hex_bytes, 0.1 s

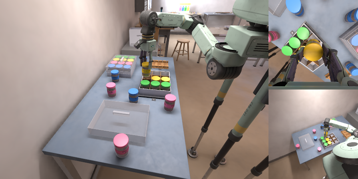R 70 335 732, 0 100 0, -57 0 82, 54. Base. Camera 506, -1 58 82, 100 1 0

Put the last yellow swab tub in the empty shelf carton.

7F87F686780080080090A800800800
